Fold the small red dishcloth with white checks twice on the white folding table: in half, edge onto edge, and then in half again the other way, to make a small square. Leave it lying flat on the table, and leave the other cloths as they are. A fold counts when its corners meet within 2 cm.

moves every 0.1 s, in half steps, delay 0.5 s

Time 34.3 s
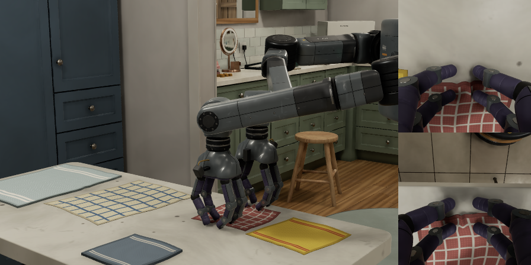C511 R537622640499600500578500438024t522478675i522521676m478522676r478477676e566528741 L510622606500600501422499562022t522520676i522479676m478478676r478523676e607532572

R507504495t500504500i500495500m500496500r500505500 L506504494t500495500i500505500m500504500r500494500
R507504495t500504500i500495500m500496500r500505500 L506504494t500495500i500505500m500505500r500494500
R507504495t500504500i500495500m500496500r500505500 L506504494t500495500i500506500r500494500
R506504497t500504500i500495500m500496500r500505500 L506504494t500495500i500506500m500505500r500494500
Rt500504501i500495500m500496501r500505500 L505504496t500495500i500506500m500505500r500494500
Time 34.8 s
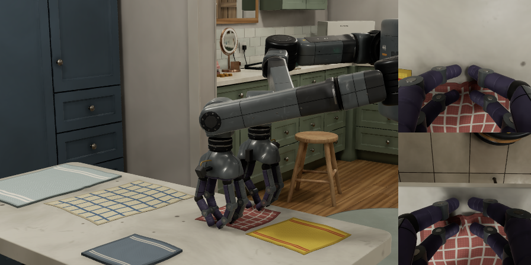C511 R538622639499600500578501438011t522484675i522514676m478516676r478482676e566528741 L511622605500600501422499562007t522512676i522486676m478484676r478518676e608532571

R504504498t500504501i500494500m500496501r500505500 Lt500494499i500507499m500505500r500494499
Rt500505500m500495500r500506500 Lm500505500r500493499
Rt500507499m500494499r500506499 Lm500506499r500493499
R502502501t500508499m500493500r500506500 L501500498m500507499r500493499
R502496501m500493499r500506499 L501496498t500493497i500508497m500505498r500494497
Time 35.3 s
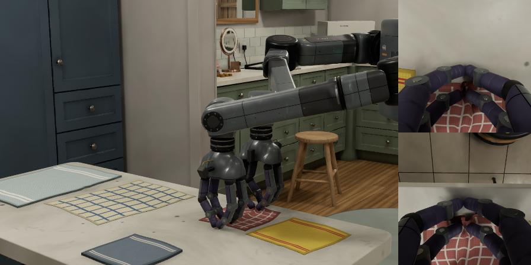C511 R539622638499600500578501438000t522490676i522507676m478511676r478487676e566528740 L512622604499600501422499562000t522507677i522492677m478490676r478511677e610532570

R503488499m500497499r500507499e499486502 L501488498t500491496i500512495m500509496r500490495
R503480499t500508497i500490496m500492496r500508497 L501478498
R505472499t500510495i500487494m500489495r500509495 L505470496
R506470497 L506470494
R505482499t500509496r500509496 L504482498
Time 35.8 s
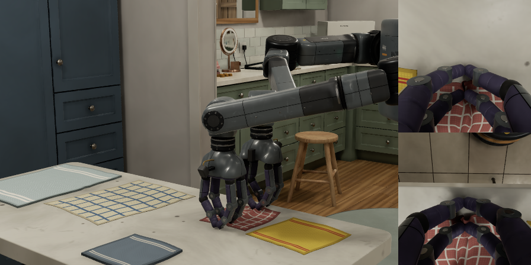C511 R540621638500600500579500438000t522492678i522507678m478508678r478491677e566528740 L512621604500600500422500562000t522507678i522492678m478492678r478508678e610532570

hold
Lt500499499i500502498m500502499r500499500
Rt500501498i500498498m500499499r500503499 Lt500500498
R500500500t500500498i500499498m500500499r500502499 Li500501498m500502499r500499499
Rt500500498 Lt500498498i500503498m500503498r500498498
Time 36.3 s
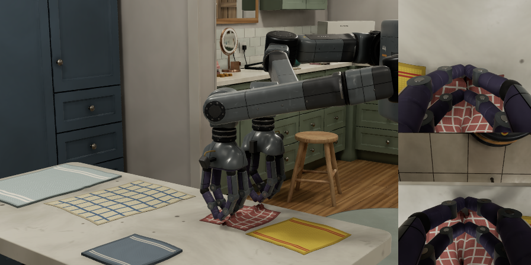C511 R541615638500600500578500438000t522494678i522508678m478507677r478492677e566524740 L513615603499600500422499562000t522506677i522492678m478492677r478507676e612530569

Ri500497498m500497498r500503498 Lt500496498i500506497m500506497r500494497
Rt500504498i500494497m500494497r500506497 Lt500495498i500507497m500507497
Rt500505498i500493497m500493497r500507497
R496500502t500503498i500495497m500495497r500505497 L498500503t500497499i500505498m500505498r500496498
R489500507t500496499i500503499m500503498r500497499 L491500508t500504499i500497499m500497499r500503499
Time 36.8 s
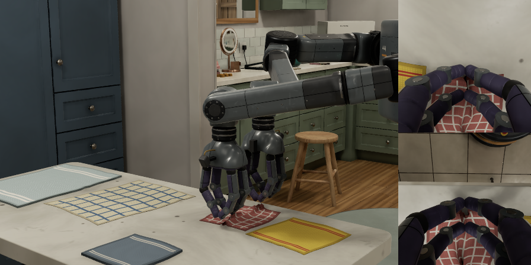C511 R541615638500600500579500438000t522492677i522509677m478509677r478492677e566524740 L513615603500600500422500562000t522508676i522491677m478492677r478508677e612530569

R479504516t500487500i500512500m500512500r500488500 L481504517t500513500i500488500m500488500r500512500e477496517
R471508522t500485500i500515500m500515500r500485500 L472508525t500515500i500485500m500485500r500515500
R467512525 L468512528
R470518524t500495500 L471516527
R475520520t500499500m500502500 L476518521
R484518512 L486518513
R493516505t500501500i500499500 L494516506t500499500i500501500m500501500r500499500
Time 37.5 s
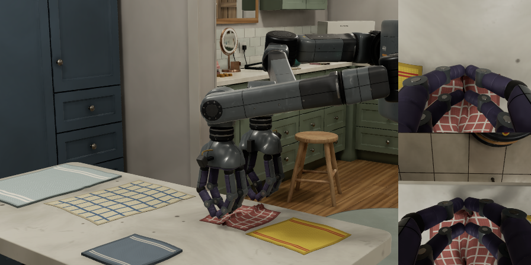C511 R538615639500600500579500438003t522488675i522511676m478511675r478490675e566524741 L511615605500600500422500562003t522512675i522489676m478489676r478510675e609530570

R499514502i500499500 L498514503m500501500r500499500
R499510502 L498510503
R494504506 L494504506
R487504511 L488504509
R479504516m500499500r500500501 L479504516r500501500
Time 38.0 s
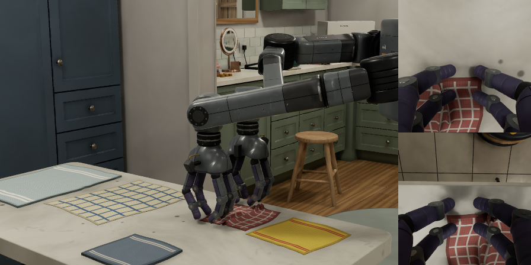C511 R531620645500600500578500438027t522477676i522523676m478523676r478477676e566527744 L504620611500600500422500562027t522523676i522477676m478477676r478523676e602532577

R475504520 L475504520
R471504522r500500501 L474504522
R473504523e499494506 L475504520
R476504521m500498500r500498501 L478504518
R482500515r500497501 L483500513
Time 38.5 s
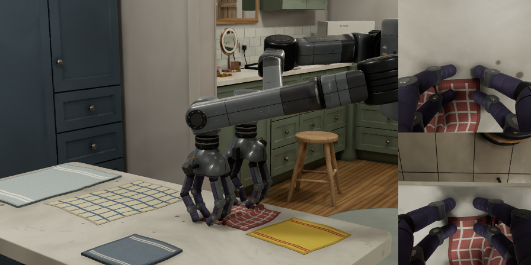C511 R530622646500600500579500438025t522478676i522522676m478523676r478478675e566528745 L503622612500600500422500562025t522522676i522478676m478477676r478522676e600533579

R491492508 L491492508m500502499
R497484501m500498500r500497501 L497482501
R507476495m500499500r500499500 L506476494m500501500
R519478488m500501500 L515478486
R528484479 L526484478m500499500
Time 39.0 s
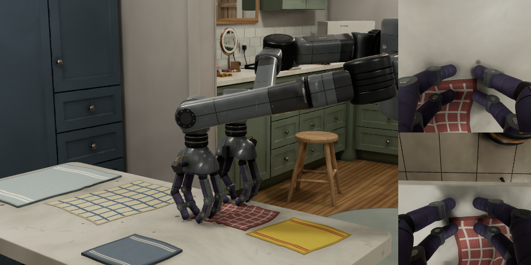C511 R523622651500600499579500438025t522478676i522522676m478523676r478480676e565527747 L496622617500600500422500562025t522522676i522478676m478477676r478522676e594534585

R537492473 L535492472
R539500469 L539500469
R538506471 L538506471
R530510476e502500480 L530510476
R521510484 L521510484
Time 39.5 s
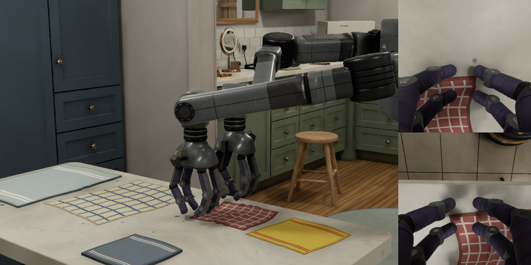C511 R523617651500600500579500438025t522478676i522522676m478521676r478477676e565525748 L496617617500600500422500562025t522522676i522478676m478478676r478522676e595532584

R508504493 L509506492
hold
hold
hold
R501504498t500505500i500495500m500495500r500506500 L502504501t500495500i500505500m500504500r500496500
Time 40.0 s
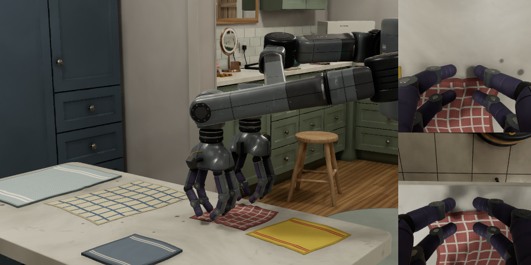C511 R533618643500600500579500438025t522478676i522522676m478522676r478477676e566525743 L506618609499600500422499562025t522522676i522478676m478478676r478522676e604531575

R501508498 L502508501
R501510498m500495500 L502510501r500496500
R498510499t500505498i500492497m500491497r500509497 L500510500i500503499
R500512500t500500501i500499500m500499500r500501499 L500512500t500494498i500509497m500508498r500492498
R500512500t500500501r500499500 L500512500t500498500i500503499m500501500r500498500
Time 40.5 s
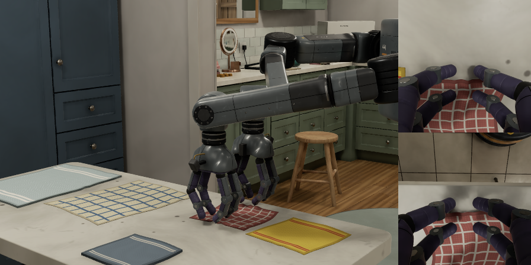C511 R534618642500600500579500438025t522478676i522522676m478522676r478477676e566525743 L507618608500600500422500562025t522522676i522478676m478478676r478522676e605531574

R500508500 Lt500501500i500499500m500501500
Lt500503501m500498501r500502501
Rt500499500 Lm500499501r500503501
Rm500502501r500498501 Li500498501
Rt500504500i500496500m500498501r500502501 L500502500t500496500i500503501m500502501r500498501
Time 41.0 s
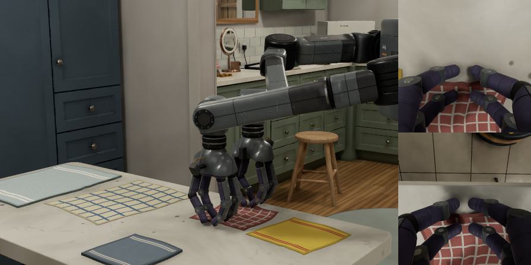C511 R534621642500600500579500438011t522484675i522514674m478514675r478487675e566527742 L507621608500600500422500562013t522516676i522484675m478482675r478517675e605533574

Rt500505500m500497501r500503501 Lt500495500m500503501r500497501
Ri500495500m500496500r500504500 L500504500t500495500i500505500m500504500r500496500
Rt500505500i500495500m500495500r500505500 Lt500495500i500506500m500505500r500495500
Rt500505500i500495500m500494500r500505500 Lt500495500i500506500m500505500r500495500
Rt500505500i500495500r500505500 Lt500495500i500505500m500505500r500495500
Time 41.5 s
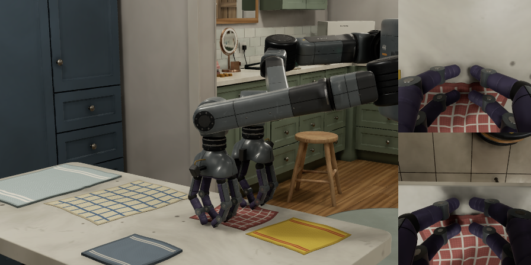C511 R534622642500600500579500438014t522484676i522516676m478515675r478484675e566527742 L507622608500600500422500562014t522517676i522484676m478484675r478516675e605533574

Rt500505500i500495500m500495500r500505500 Lt500495500i500506500m500505500r500495500
Rt500505500i500495500m500494500r500505500 Lt500495500i500506500m500506500r500494500
Rt500506500i500494500m500494500r500506500 Lt500494500i500507500m500506500r500495500
Ri500493499m500496499r500507499 Li500507499m500506500r500494500
R499508502t500506497i500493497m500493497r500507497 Lt500494498i500507497m500506498r500495498
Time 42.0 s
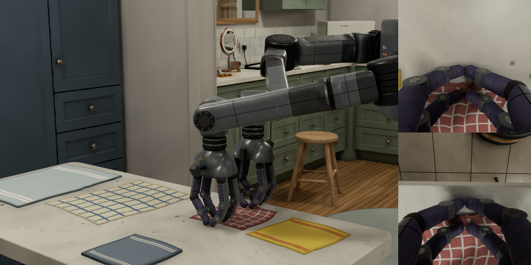C511 R534622642499600500579500438000t522492676i522510676m478510676r478490676e566527742 L507622608500600501422499562000t522509676i522491676m478489676r478511676e605533574

Rt500510495i500487494m500487494r500512494 Lt500490495i500513494m500511495r500489495
Rt500513494i500482492m500482492r500516492 Lt500487493i500518491m500516492r500484492
Rt500513494i500482492r500517492 Lt500487494i500519492m500517493
Lt500487494m500517492
Li500519492
hold
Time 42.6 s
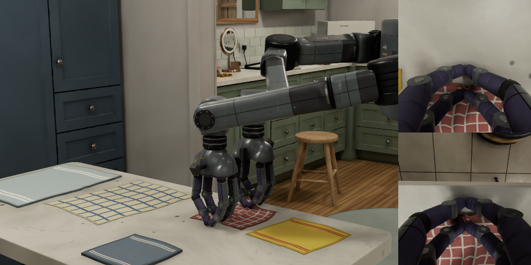C511 R534621642499600500579500438000t522494678i522509678m478509677r478492677e566527742 L507621608500600500422500562000t522507678i522492678m478492678r478507677e605533574

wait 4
R499498502t500511495i500484493m500485493r500515493 L500498500t500489495i500517492m500515493r500486493
R499490502t500500497i500495496m500496496r500504496 L500490500t500499497i500506495m500504496r500497496
R500488500t500487499i500510498m500511499r500489499 L497488501t500513499i500490498m500489499r500512499
R502492501t500486498i500517498m500518499r500482499 L499490502t500514498i500483498m500482499r500518499
R502496501t500483500i500517500 Lt500517500i500483500
Rr500489501 Lt500510500
R500502500 Lr500505500
R500504500 L500504500
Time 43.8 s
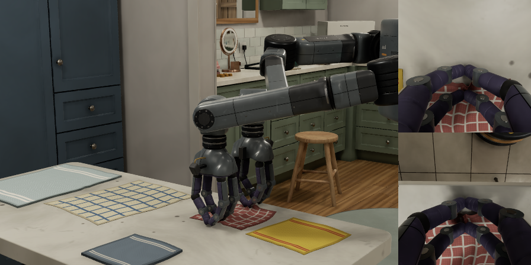C511 R534620642500600500578500438000t522493676i522508677m478508676r478493676e566527742 L507620608500600500422500562000t522507677i522492677m478492676r478507676e605532574

R500506500 L500506500
R500508500 L500508500
R500510500 L500510500
R500510500 L500512500
R500506500
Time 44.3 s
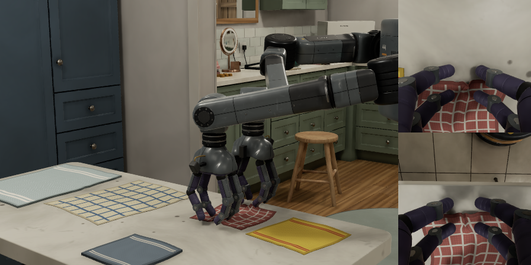C511 R534620642500600500579500438032t522475676i522525676m478525676r478475676e566527742 L507620608500600500422500562031t522525676i522475676m478475676r478525676e605532574

R502504501r500499500 L502504501
hold
Rr500499500
Rt500504500i500496500m500497500r500503500 Lt500496500i500504500m500503500r500497500
Rt500505500m500496500r500504500 Lt500495500i500505500m500504500r500496500
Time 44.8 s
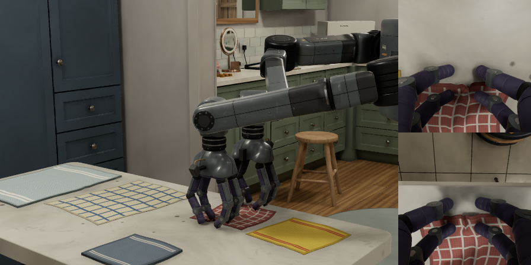C511 R534622642500600500578500438032t522474676i522525676m478525676r478475676e566528742 L507622608500600500422500562031t522525676i522475676m478475676r478525676e605533574

Rt500505500i500496500
Rt500505500i500495500m500496500r500504500 Lt500495500i500505500m500504500r500496500
R500504500t500505500m500496500r500504500 Lt500495500i500505500m500504500r500496500
Rt500505500i500496500m500496500r500504500 Lt500495500i500505500m500504500r500496500
Rt500505500i500495500m500496500r500504500 Lt500495500i500505500m500504500r500496500
Rt500505500m500496500r500504500 Lt500495500i500505500m500504500r500496500
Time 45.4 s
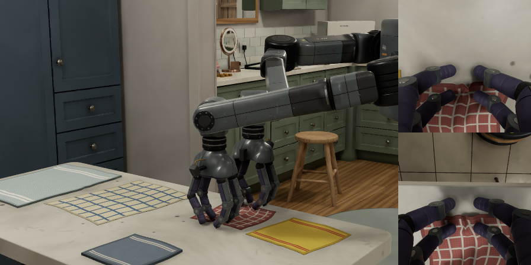C511 R534622642499600500579500438025t522478676i522523676m478523675r478477676e566528742 L507622608500600500422500562024t522521676i522478676m478477676r478523676e605533574

Rt500505500i500495500m500496500r500504500 Lt500495500i500505500m500504500r500496500
Rt500505500i500495500m500496500r500504500 Lt500495500i500505500m500504500r500496500
Rt500505500i500495500m500496500r500504500 Lt500495500i500505500m500504500r500495500
Rt500505500i500495500m500496500r500504500 Lt500495500i500505500m500504500
Rt500505500i500495500m500496500r500504500 Lt500495500i500505500m500504500r500495500
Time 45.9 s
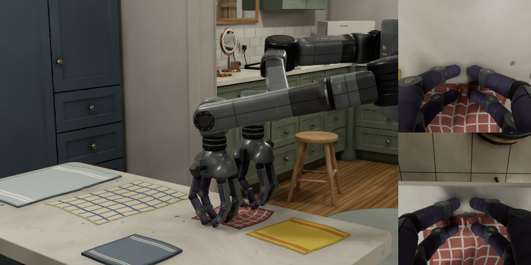C511 R534622642499600500579500438012t522486676i522517676m478519676r478481676e566528742 L507622608500600500422500562010t522514676i522485676m478481676r478519676e605533574

Rt500505500i500495500m500495500r500505500 Lt500495500i500506500m500504500r500495500
Rt500505500i500494500m500495500r500505500 Lt500495499i500506499m500505500r500495500
Ri500493499m500495500r500505500 Lt500495499i500507499m500505500r500495500
Ri500492499m500495500r500505500 Lm500505500r500495500
Rm500495500r500505500 Lm500506500r500494500
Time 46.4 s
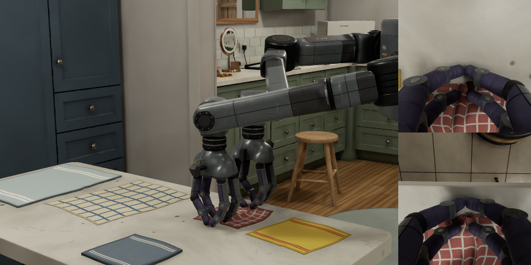C511 R534622642499600500579500438000t522493676i522510676m478514676r478485676e566528742 L507622608500600500422500562000t522507676i522491676m478485676r478514676e605533574

Rm500495500r500505500 Li500507498m500507499r500493499
Rm500494499r500506499 Lt500495498i500506497m500504498r500495498
Rt500506497i500493497m500496498r500504498 Lt500491496i500512495m500509496r500490495
Rt500509496i500488495m500492496r500509496 Lm500509496
Lt500491496
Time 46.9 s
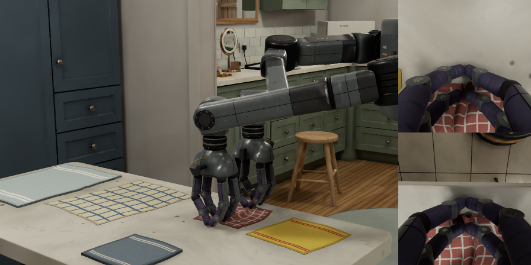C511 R534621642500600500579500438000t522494678i522509678m478508676r478491676e566528742 L507621608499600500422500562000t522507678i522491678m478488677r478510677e605533574

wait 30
R499506502 L500504500
R499504502 L500502500
R499500502 L498498499
R499494502t500509496 L500494500
R500486500e499484502 L501486498
R503478499 L501478498e502486497
R504474500 L501472498
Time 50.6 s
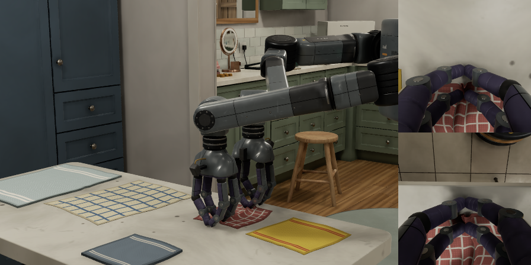C511 R535621642500600500578500438000t522494678i522508678m478507677r478492677e566528742 L507621608499600500422500562000t522506677i522492678m478489677r478509677e605533574

R504474500 L502472497
R503484499 L503484499
hold
Rt500500498i500497498m500498499r500501499 L500500500
Rt500499498i500498498m500499499
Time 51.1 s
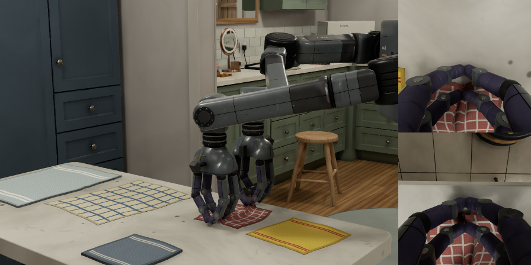C511 R535619642500600500579500438000t522494677i522508678m478507677r478493677e566525742 L507619608500600500422500562000t522506677i522492678m478490677r478509677e606531573

Rr500501499
Rt500503498i500495497m500495498r500505498
Rt500505498i500493497m500493497r500507497
hold
L500500500
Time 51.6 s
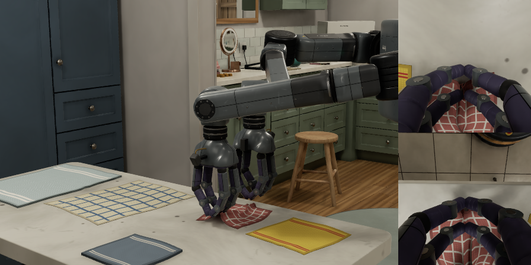C511 R535615642500600500579500438000t522494677i522509678m478508677r478492677e566524743 L508615608500600500422500562000t522506677i522492678m478490677r478509677e606530573

Ri500494498
Rm500494498r500506498
hold
Rt500503499i500495498m500495498r500505498
R500502500t500500499i500499498m500499498r500501498
R497506501t500492499i500507499m500507499r500494499
R497510501t500487500i500513500m500512500r500488500
R497512501m500512500r500488500
R497514501
R499516502i500503500r500497500
R500518500
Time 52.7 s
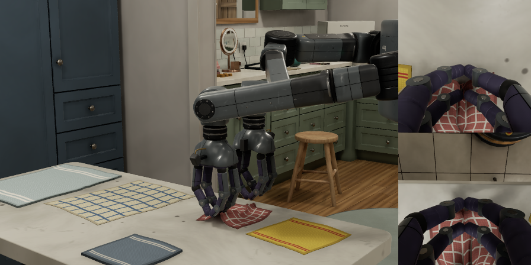C511 R535615642500600500579500438000t522492676i522508676m478508676r478492676e566524743 L508615608500600500422500562000t522506677i522492678m478490677r478509677e606530573

R500516500t500501500m500500501
R500512500i500499500
R500510500m500499500r500501500
R500508500t500501500
Rm500499500
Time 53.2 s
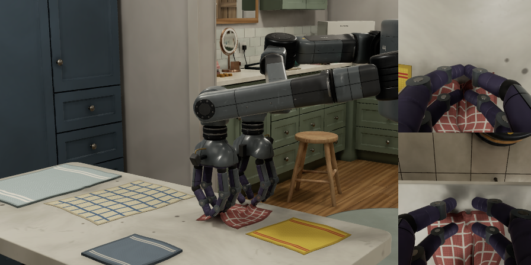C511 R534619642500600500579500438022t522479676i522521676m478520675r478480676e566526742 L508615608500600500422500562000t522506677i522492678m478490677r478509677e606530573

hold
hold
hold
Rm500499500
Ri500499500
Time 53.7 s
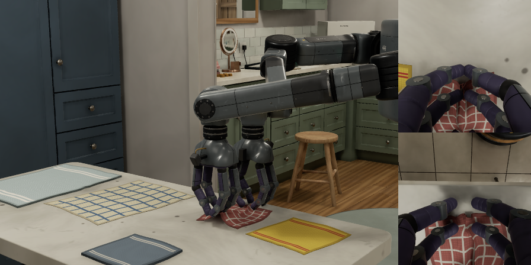C511 R534622642500600500579500438020t522481676i522520676m478520676r478480676e566528742 L508615608500600500422500562000t522506677i522492678m478490677r478509677e606530573

hold
Rr500501501
Rt500503500i500497500m500497500r500503500
Rt500505500i500495500m500495500r500505500
Rt500506500i500495500r500505500
Rt500505500i500495500m500495500r500505500
Rt500505500i500495500m500495500r500505500
Rt500505500i500495500m500495500r500505500
Rt500505500i500495500m500495500r500505500
Rt500505500i500495500m500495500r500505500
Rt500505500i500495500m500495500r500505500
Rt500506500i500494500m500494500r500506500
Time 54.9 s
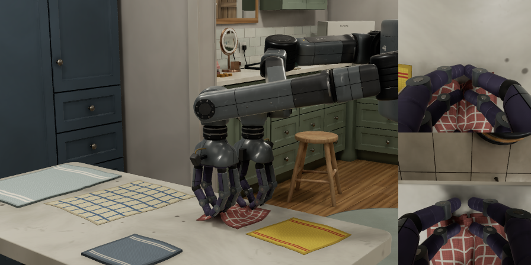C511 R534622642499600500578500438008t522487676i522514676m478516676r478484676e566528742 L508615608500600500422500562000t522506677i522492678m478490677r478509677e606530573

Ri500493499m500494499r500506499
Rm500493499r500507499
Rt500505498i500493498m500497499r500508499
Rt500506497i500493497m500494498r500505498
Rt500509496i500488495m500490496r500510496
